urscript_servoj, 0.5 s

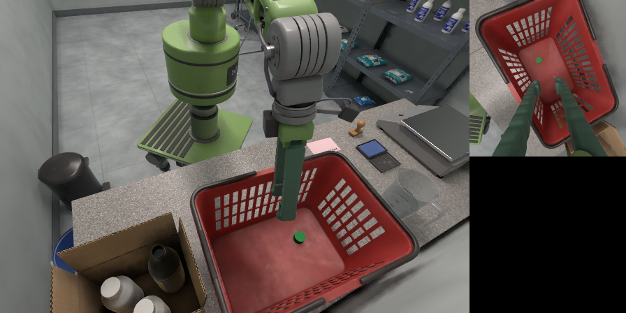R joints 57 62 37 6 70 -81, 549 -679 245, 18 -10 -98, 37 -91 16, 43. Torso joints 105. Camera 502 -974 696, -16 63 -76, 94 33 8
servoj([0.9933, 1.0844, 0.6475, 0.1034, 1.2247, -1.4175])
rq_move(176)
set_torso([0.105])

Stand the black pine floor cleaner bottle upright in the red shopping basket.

servoj([1.1132, 1.0175, 0.6702, 0.2088, 1.2475, -1.2018])
